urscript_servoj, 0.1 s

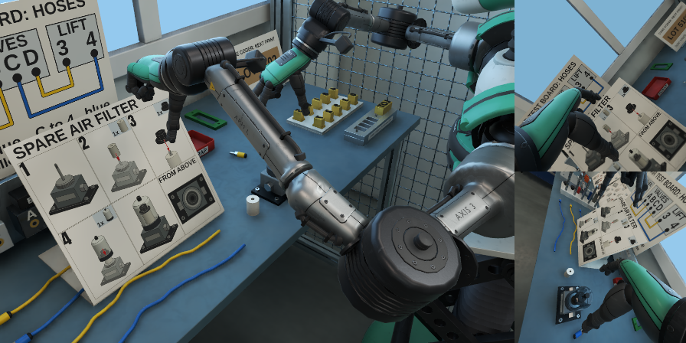R joints 96 28 -71 108 71 -77 35, 472 52 193, 1 0 -100, 73 69 1, 96, tips 15 -12 123, 24 105 124, 6 106 125, -10 40 66, -22 39 60. L joints 93 72 -61 99 90 -53 -7, 599 292 290, 42 -9 -90, -76 52 -40, 96, tips 15 12 123, 24 -105 124, 6 -106 125, -10 -40 67, -22 -39 60. Torso joints 230. Base. Camera 159 839 627, 35 -75 -56, -91 -42 -1
servoj([1.6674, 0.4885, -1.2359, 1.8834, 1.2432, -1.3504, 0.6180]) # right
rq_move(0) # right
set_thumb([0.015, -0.012, 0.123]) # right
set_index([0.024, 0.105, 0.124]) # right
set_middle([0.006, 0.106, 0.125]) # right
set_ring([-0.010, 0.040, 0.066]) # right
set_little([-0.022, 0.039, 0.060]) # right
servoj([1.6253, 1.2479, -1.0645, 1.7342, 1.5763, -0.9244, -0.1301]) # left
rq_move(0) # left
set_thumb([0.015, 0.012, 0.123]) # left
set_index([0.024, -0.105, 0.124]) # left
set_middle([0.006, -0.106, 0.125]) # left
set_ring([-0.010, -0.040, 0.067]) # left
set_little([-0.022, -0.039, 0.060]) # left
set_torso([0.230])
set_base([0.000, 0.000, 0.0000])

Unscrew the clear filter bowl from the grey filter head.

servoj([1.6450, 0.4959, -1.2500, 1.8982, 1.2183, -1.3339, 0.6257]) # right
set_thumb([0.015, -0.007, 0.124]) # right
set_index([0.024, 0.101, 0.126]) # right
set_middle([0.006, 0.102, 0.125]) # right
set_little([-0.021, 0.039, 0.060]) # right
set_middle([0.005, -0.106, 0.125]) # left
set_ring([-0.010, -0.040, 0.066]) # left
set_little([-0.021, -0.039, 0.059]) # left
